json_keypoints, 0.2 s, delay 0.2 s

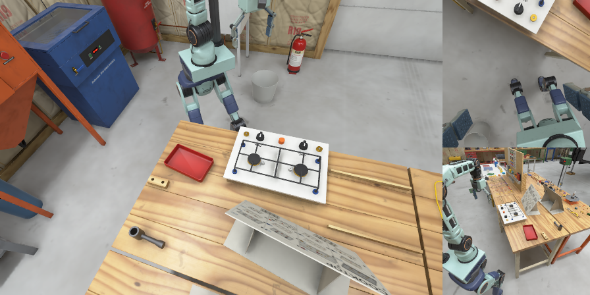R 386 87 1248, 0 0 -100, 0 -100 0, 138. Base. Camera 1081 -358 1717, -53 20 -82, 44 89 -6
{"arm": {"points": [386.0, 87.0, 1368.0, 386.0, 166.2, 1248.2, 386.0, 8.2, 1247.9]}, "base": [0.0, 0.0, 0.000]}

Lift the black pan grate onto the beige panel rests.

{"arm": {"points": [386.4, 86.8, 1368.0, 386.3, 165.8, 1248.0, 386.4, 7.8, 1248.0]}, "base": [45.5, 65.8, -0.110]}
